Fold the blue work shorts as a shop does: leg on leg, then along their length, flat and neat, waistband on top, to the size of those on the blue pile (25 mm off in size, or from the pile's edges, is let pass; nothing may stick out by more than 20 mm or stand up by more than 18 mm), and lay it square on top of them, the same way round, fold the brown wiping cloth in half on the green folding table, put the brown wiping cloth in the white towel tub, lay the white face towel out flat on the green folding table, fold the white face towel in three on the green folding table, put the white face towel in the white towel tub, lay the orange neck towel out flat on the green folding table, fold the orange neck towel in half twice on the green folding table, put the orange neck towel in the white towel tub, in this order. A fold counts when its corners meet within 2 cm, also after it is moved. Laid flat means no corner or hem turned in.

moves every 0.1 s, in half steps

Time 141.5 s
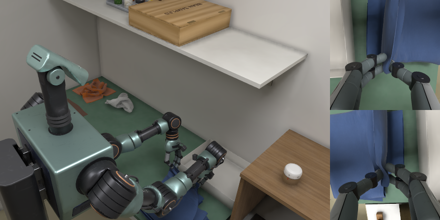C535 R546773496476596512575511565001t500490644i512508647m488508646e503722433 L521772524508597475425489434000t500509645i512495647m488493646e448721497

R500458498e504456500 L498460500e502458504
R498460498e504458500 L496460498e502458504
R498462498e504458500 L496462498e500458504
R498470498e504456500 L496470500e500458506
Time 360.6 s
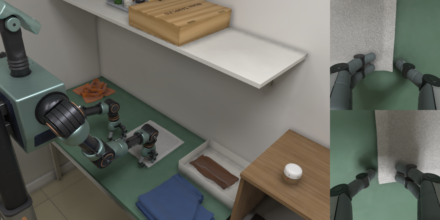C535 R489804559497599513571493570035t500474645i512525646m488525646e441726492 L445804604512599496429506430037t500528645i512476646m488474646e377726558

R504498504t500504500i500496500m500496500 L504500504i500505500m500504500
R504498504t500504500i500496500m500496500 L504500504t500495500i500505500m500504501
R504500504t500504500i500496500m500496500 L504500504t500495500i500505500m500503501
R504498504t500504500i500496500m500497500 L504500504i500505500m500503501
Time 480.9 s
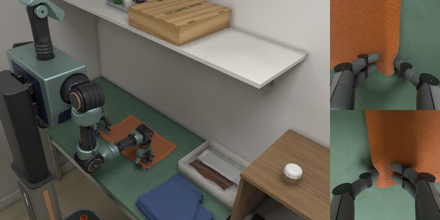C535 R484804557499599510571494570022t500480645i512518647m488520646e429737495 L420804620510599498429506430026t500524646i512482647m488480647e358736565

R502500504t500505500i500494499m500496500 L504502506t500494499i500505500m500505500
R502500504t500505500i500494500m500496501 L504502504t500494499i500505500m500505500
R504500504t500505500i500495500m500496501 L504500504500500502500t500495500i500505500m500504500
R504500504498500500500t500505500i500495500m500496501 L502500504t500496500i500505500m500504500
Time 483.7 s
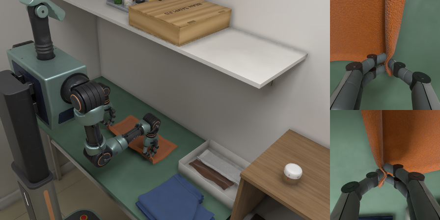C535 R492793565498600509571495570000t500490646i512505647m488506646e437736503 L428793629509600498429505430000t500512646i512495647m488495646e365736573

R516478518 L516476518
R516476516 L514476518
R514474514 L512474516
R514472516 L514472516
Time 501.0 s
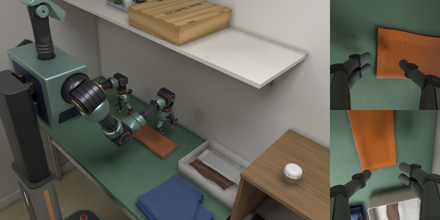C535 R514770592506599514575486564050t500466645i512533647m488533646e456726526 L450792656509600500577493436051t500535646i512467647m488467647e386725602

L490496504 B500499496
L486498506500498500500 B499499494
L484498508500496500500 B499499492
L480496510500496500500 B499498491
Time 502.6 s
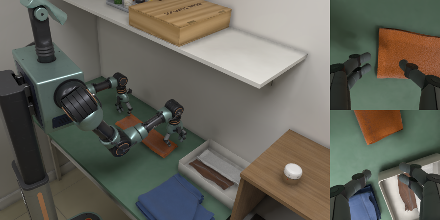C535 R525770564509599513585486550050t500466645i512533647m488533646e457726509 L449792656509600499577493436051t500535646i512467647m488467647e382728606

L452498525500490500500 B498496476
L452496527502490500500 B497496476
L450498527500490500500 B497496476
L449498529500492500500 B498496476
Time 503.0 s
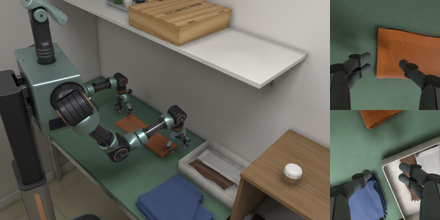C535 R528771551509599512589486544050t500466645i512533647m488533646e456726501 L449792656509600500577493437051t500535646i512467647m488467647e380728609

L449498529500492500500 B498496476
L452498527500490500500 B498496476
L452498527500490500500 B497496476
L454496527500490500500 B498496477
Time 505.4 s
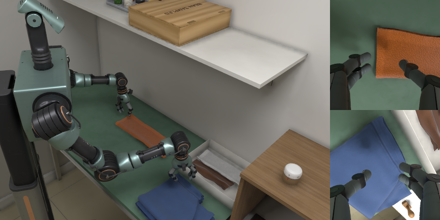C535 R531770503512599509597486518050t500466645i512533647m488533646e449726475 L450792656509600499577493436051t500535646i512467647m488467647e374716623

hold
hold
L498502498
L498506498
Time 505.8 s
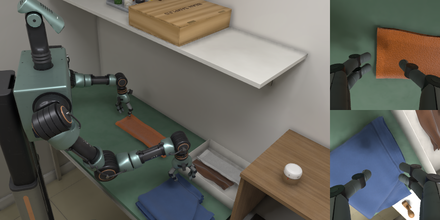C535 R531770503513599509597486518050t500466645i512533647m488533646e449726475 L450793656508600499577493436051t500535646i512467647m488467647e374716623

L500512500498500502500
L500516500
L500520498498500502500
L500524498498502502500
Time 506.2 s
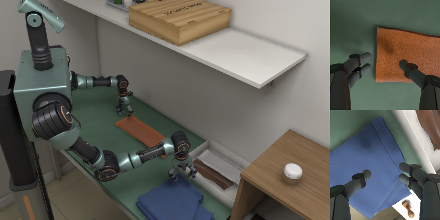C535 R532770503513599509597486518050t500466645i512533647m488533646e449726475 L450797656507600497576493436051t500535646i512467647m488467647e377718621

L500522500498502504500
L500518500
L500514498
L500508498500500500500
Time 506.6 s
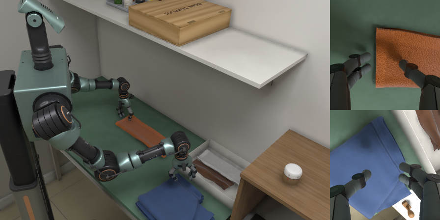C535 R532770503513599509597486518050t500466645i512533647m488533646e449726475 L450801656505600496576494435051t500535646i512467647m488467647e381720619

L500504498
L498502498
L498502498
L498504498
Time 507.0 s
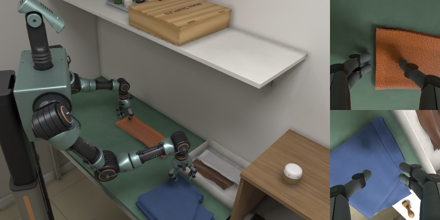C535 R531770503513599509597486518050t500466645i512533647m488533646e449726475 L450803656505600496576494436051t500535646i512467647m488467647e382720619

L498504498
L498504498
L498502498
L500502498t500499500
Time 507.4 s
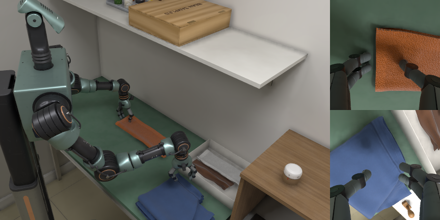C535 R531770503512599509597486518050t500466645i512533647m488533646e449726475 L450804657505600496576494436051t500535646i512467647m488467647e383720618

hold
hold
L498498498
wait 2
L500500496t500495500i500505500m500505500
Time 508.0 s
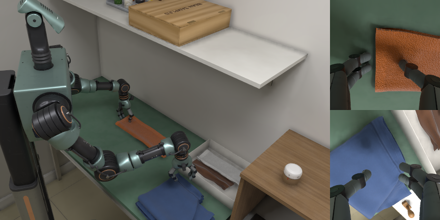C535 R531770503512599509597486518050t500466645i512533647m488533646e449726475 L450804656505600496576493435051t500534646i512467647m488467647e383720618

L502500494502500502500
L504500494t500495500i500505500m500505500
L504502494t500494500i500506500m500505500
L502502494t500495500i500506500m500505500
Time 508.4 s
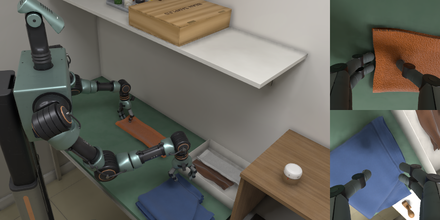C535 R531770503513599509597486518050t500466645i512533647m488533646e449726475 L452804655505600496576494435039t500528646i512473647m488473647e384721617

L502502494t500495500i500506500m500505500
L502502496500500500500t500495500i500506500m500505500
L502502494t500495500i500506500m500505500
L502502494t500495500i500506500m500505500
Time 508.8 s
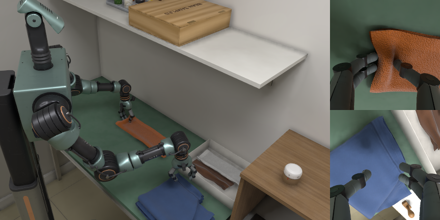C535 R531770503513599509597486518050t500466645i512533647m488533646e449726475 L453804654505600496576494435027t500523645i512480647m488478647e385721617

L502502494500500500500t500495500i500506500m500505500
L502502496498500500500t500495500i500506500m500505500
L502502496t500495500i500506500m500506500
L502502494500500500500t500495500i500506499m500506499
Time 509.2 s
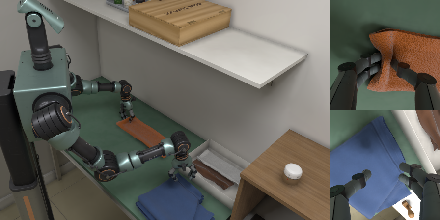C535 R531770503513599509597486518050t500466645i512533647m488533646e449726475 L454804654506600495576492435016t500518645i512486647m488484647e385722617

L502502494t500495500i500506499m500506499
L502502494500500498500t500496500i500506499m500505500
L502502494498500498500t500496500i500506500m500505500
L502502496t500495500m500505500
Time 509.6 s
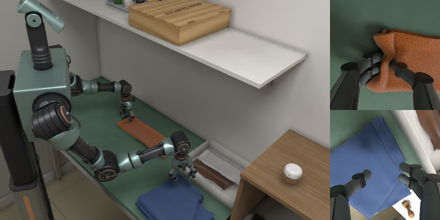C535 R531770503513599509597486518050t500466645i512533647m488533646e449726475 L454804653507600494576491435010t500515646i512489648m488487647e385722616

L502502494i500507499m500507499
Lt500500499i500503498m500507499
Lt500498499i500505498m500504499
Lt500490496i500511495m500508496
Lt500483493i500516494m500513494
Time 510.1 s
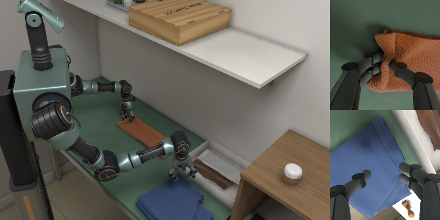C535 R531770503513599509597486518050t500466645i512533647m488533646e449726475 L455804653507600494576491435008t500514645i512490647m488489647e386722616

Lt500479490i500519491m500517492
hold
Li500518492
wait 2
L502496494
L504490492
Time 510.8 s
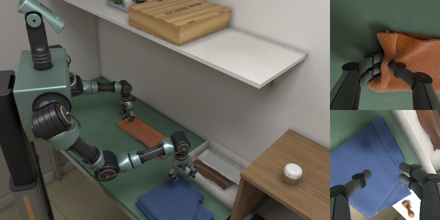C535 R531770503513599509597486518050t500466645i512533647m488533646e449726475 L455804653507600494576491435005t500513645i512491647m488490647e386722616

L506480490502500502500t500481491
L508472488
L510468484502500502500
L512466482
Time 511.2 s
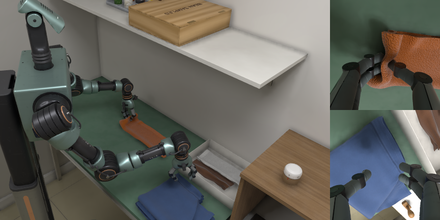C535 R532770503512599509597486518050t500466645i512533647m488533646e449726475 L457799651506600496576493435005t500513645i512491647m488490647e385722616

L514468480
L516468480500498502500
L518470478
L520470478
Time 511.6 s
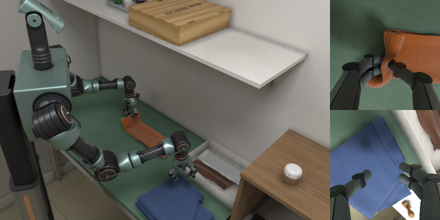C535 R531770503513599509597486518050t500466645i512533647m488533646e449726475 L461792647505600496577494436005t500513645i512491647m488490647e386722616

L520470478
L520470476
L520470476502500502500
L518470478
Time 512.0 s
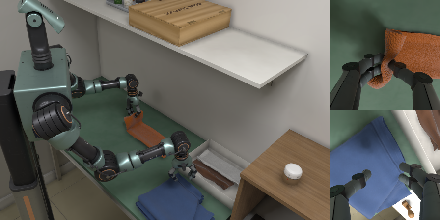C535 R531770503513599509597486518050t500466645i512533647m488533646e449726475 L465786642504600496577495436005t500513645i512491647m488490647e389723614

L518470478502500500500
L518470478
L518470476502500500500
L518470478
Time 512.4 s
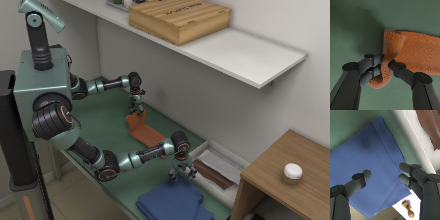C535 R531770503513599509597486518050t500466645i512533647m488533646e449726475 L470780638504600498577495436005t500513645i512491647m488490647e392724612

L518470478502500498500
L520470478502500498500
L516472480502500500500
L514476482502500500500
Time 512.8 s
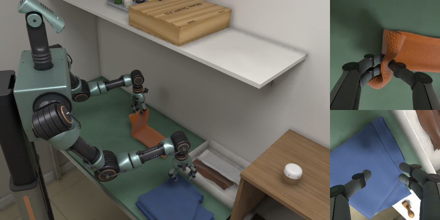C535 R532770503513599509597486518050t500466645i512533647m488533646e449726475 L474774633505600499576496436005t500513645i512491647m488490647e395725610

L510480486
L506486490502500500500
L502492494
hold
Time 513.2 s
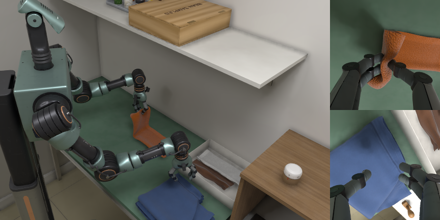C535 R532770503512599509597486518050t500466645i512533647m488533646e449726475 L476772631505600500576497436005t500513645i512491647m488490647e397726608

hold
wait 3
L500494496
L502488494
L506482490
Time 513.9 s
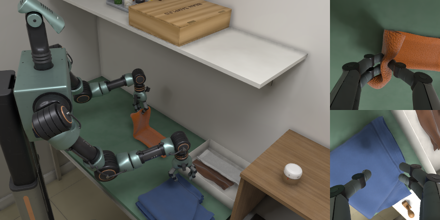C535 R531770503513599509597486518050t500466645i512533647m488533646e449726475 L476771631505600500576497436005t500513645i512491647m488490647e398726608

L510478486502500498500
L514474482
L514474480
L516476480
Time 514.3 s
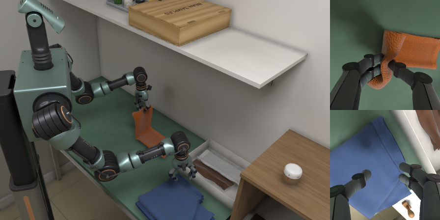C535 R532770503513599509597486518050t500466645i512533647m488533646e449726475 L479766628506600501576496435005t500513645i512491647m488490647e401726606

L518480480
L518482478502500500500
L520484476
L520486474
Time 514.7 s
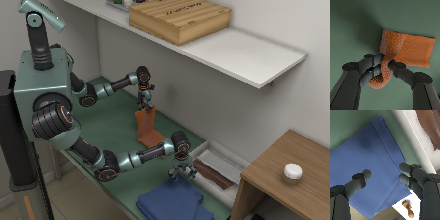C535 R532770503513599509597486518050t500466645i512533647m488533646e449726475 L484763624506600502576497435005t500513645i512491647m488490647e406727602

L520492476
L518502478
L518510478498500500500
L516518480
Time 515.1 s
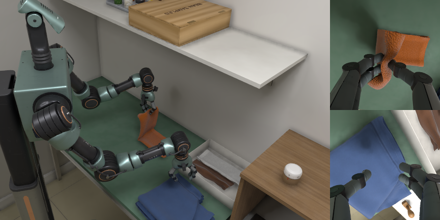C535 R532770503513599509597486518050t500466645i512533647m488533646e449726475 L488763619505600501576497435005t500513645i512491647m488490647e411727597

L516524480
L516524482500500500500
L516522480
L516522482498500502500
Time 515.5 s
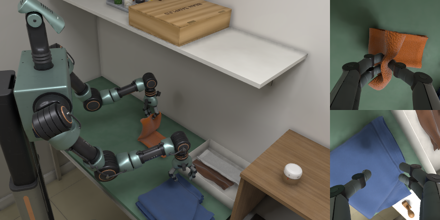C535 R532770503513599509597486518050t500466645i512533647m488533646e449726475 L492769615505600501576496435005t500513645i512491647m488490647e414727592

L514522482
L514522482
L514520482
L514520484
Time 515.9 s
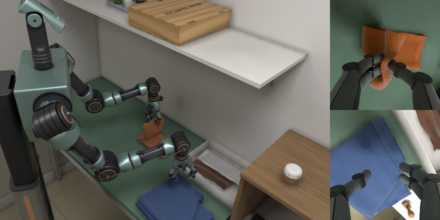C535 R532770503512599509597486518050t500466645i512533647m488533646e449726475 L496774611504600500576497435005t500513645i512491647m488490647e418727588

L510516486
L508512490500498500500
L504508492
hold
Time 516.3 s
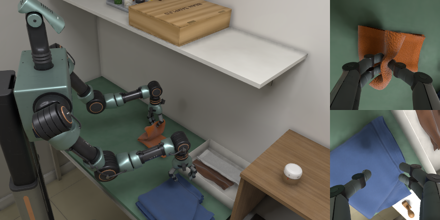C535 R532770503512599509597486518050t500466645i512533647m488533646e449726475 L498777609504600500577497436005t500513645i512491647m488490647e419726586

hold
hold
hold
L498496498498496500500
L500492498498494500500
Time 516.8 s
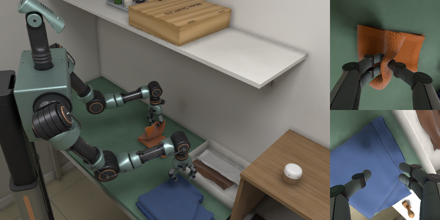C535 R532770503512599509597486518050t500466645i512533647m488533646e449726475 L498777609504600499577496437005t500513645i512491647m488490647e419726586

L500490498500492498500
L500490498500492498500
L498490498498492500500
L498490498498492500500
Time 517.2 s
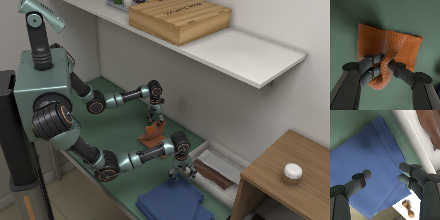C535 R532770503512599509597486518050t500466645i512533647m488533646e449726475 L498776609505600498581495441005t500513645i512491647m488490647e419726587

L500494498
L500498496500498500500
L502502494
L506508492
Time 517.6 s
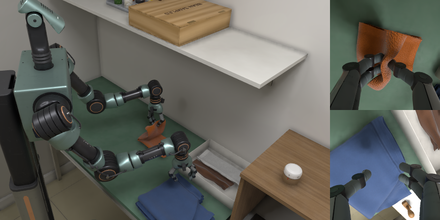C535 R532770503512599509597486518050t500466645i512533647m488533646e449726475 L499776608505600498582495443005t500513645i512491647m488490647e420726586

L508512490498500498500
L510516488
L510516486
L512518486498500500500
